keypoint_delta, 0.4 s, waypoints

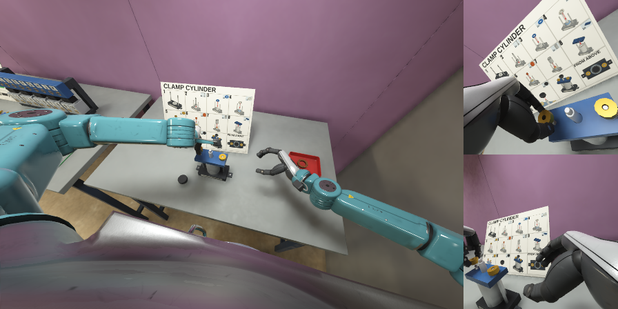R 105 480 308, -83 50 23, 15 -19 97, 46, tips 15 17 125, 21 77 125, 4 77 125. L -127 472 368, 0 100 0, 18 0 -98, 10, tips 15 -29 124, 15 -64 125, 7 -44 63. Base. Head 14 54. Camera 634, 0 81 58, 100 0 0

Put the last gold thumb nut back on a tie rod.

R500500500499501495501499504t500499500m500500500 L499510499499500511502500491t501486496i502515496m500500500 B500500500
